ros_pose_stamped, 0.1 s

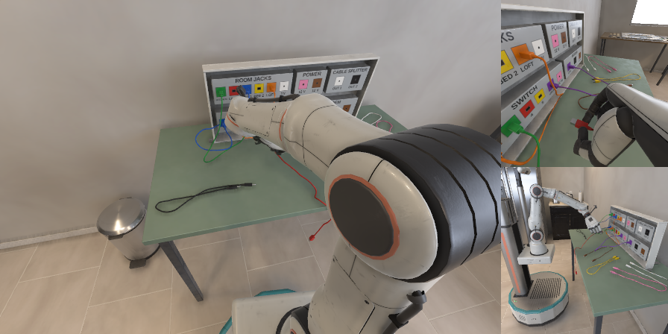R 652 20 94, 51 12 -85, 13 -99 -6, 0, tips 26 51 154, 26 81 157, 9 64 88, -15 61 79, -32 60 72. Base. Camera 23 149 583, 71 -7 -70, -10 -100 0
pose: {position: {x: 0.6521, y: 0.0198, z: 0.0938}, orientation: {x: -0.960, y: -0.054, z: -0.270, w: 0.047}}
gripper: {position: 0.0002}
thumb: {thumb_x: 0.0263, thumb_y: 0.0507, thumb_z: 0.1541}
index: {index_x: 0.0256, index_y: 0.0806, index_z: 0.1570}
middle: {middle_x: 0.0093, middle_y: 0.0640, middle_z: 0.0884}
ring: {ring_x: -0.0149, ring_y: 0.0613, ring_z: 0.0791}
little: {little_x: -0.0316, little_y: 0.0597, little_z: 0.0717}
base: {forward: 0.0000, left: 0.0000, turn_left: 0.000}

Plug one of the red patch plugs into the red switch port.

pose: {position: {x: 0.6521, y: 0.0198, z: 0.0939}, orientation: {x: -0.960, y: -0.054, z: -0.270, w: 0.047}}
gripper: {position: 0.0000}
thumb: {thumb_x: 0.0292, thumb_y: 0.0664, thumb_z: 0.1469}
index: {index_x: 0.0287, index_y: 0.0645, index_z: 0.1480}
middle: {middle_x: 0.0093, middle_y: 0.0640, middle_z: 0.0885}
ring: {ring_x: -0.0148, ring_y: 0.0620, ring_z: 0.0780}
little: {little_x: -0.0309, little_y: 0.0596, little_z: 0.0717}
